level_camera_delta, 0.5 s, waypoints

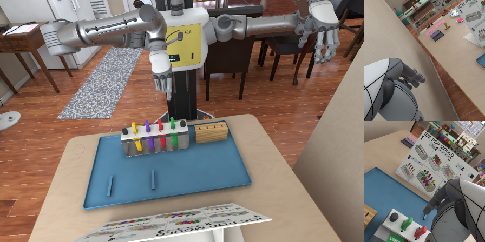R -78 424 622, 1 100 -1, 10 -1 -99, 38, tips 12 13 134, 16 88 135, 6 47 80, -11 43 71. L 421 317 665, 0 100 0, -12 0 99, 104, tips 9 10 133, 25 -112 135, 7 -113 135, -11 -113 131. Base. Camera 1403, -4 68 73, 100 6 0

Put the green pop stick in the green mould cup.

R500504502501500500501t500500500i500500500m500500500r500500500 L500500499 B500500500
